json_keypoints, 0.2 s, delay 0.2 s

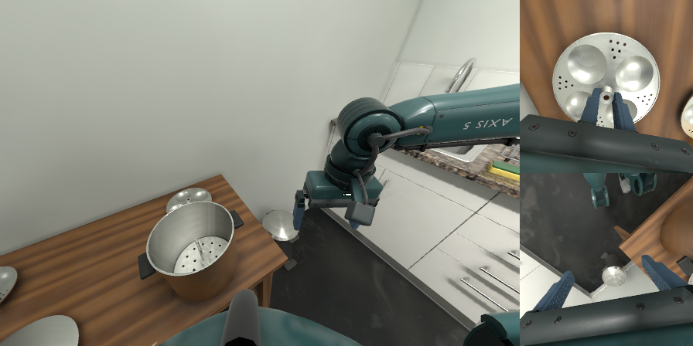R 324 -158 250, 1 1 -100, 4 100 1, 110. L 312 725 47, 0 0 -100, -99 -14 0, 21. Base. Camera 116 -6 551, 78 -6 -62, -7 -100 0
{"right": {"points": [322.8, -159.3, 370.2, 321.0, -223.0, 249.5, 326.3, -93.1, 250.9]}, "left": {"points": [312.1, 725.0, 167.0, 291.3, 722.2, 47.1, 332.0, 727.9, 46.9]}, "base": [0.0, 0.0, 0.000]}

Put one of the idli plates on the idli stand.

{"right": {"points": [322.4, -159.8, 370.3, 320.6, -223.4, 249.6, 325.9, -93.5, 251.0]}, "left": {"points": [313.1, 721.2, 255.5, 302.9, 719.8, 135.5, 322.7, 722.6, 135.5]}, "base": [-0.1, 0.1, 0.000]}
